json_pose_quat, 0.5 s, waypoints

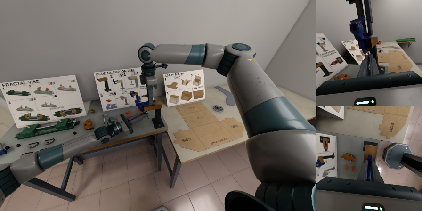R 624 -129 1105, 0 0 -100, -100 0 0, 12. L 619 -93 1013, 33 -94 0, -94 -33 -1, 6. Base. Camera 137 -25 1484, 73 -23 -64, -30 -96 0
{"right": {"position": [0.624, -0.129, 1.105], "rotation": [0.001, -0.707, 0.707, 0.000], "gripper": 0.012}, "left": {"position": [0.619, -0.093, 1.013], "rotation": [0.406, 0.577, -0.412, 0.577], "gripper": 0.006}, "base": [0.000, 0.000, 0.000]}

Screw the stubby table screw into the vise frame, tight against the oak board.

{"right": {"position": [0.624, -0.129, 1.101], "rotation": [0.000, -0.707, 0.707, 0.000], "gripper": 0.000}, "left": {"position": [0.621, -0.095, 1.015], "rotation": [0.410, 0.578, -0.408, 0.576], "gripper": 0.000}}
